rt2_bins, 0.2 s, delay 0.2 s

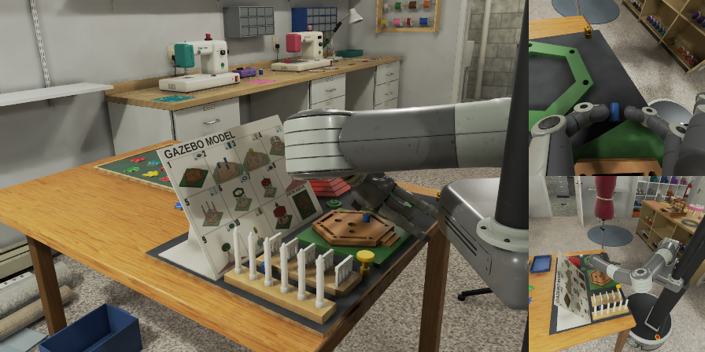R 496 122 30, 15 -70 -70, -93 -34 14, 22, tips 0 -24 157, 30 125 157, 0 21 160, -30 125 157. Base. Camera -574 468 527, 94 1 -33, -1 -100 -4

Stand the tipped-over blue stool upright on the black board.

0 128 128 127 128 128 128 218 128 128 128 128 128 128 128 128 128 128 128 128 128 128 128
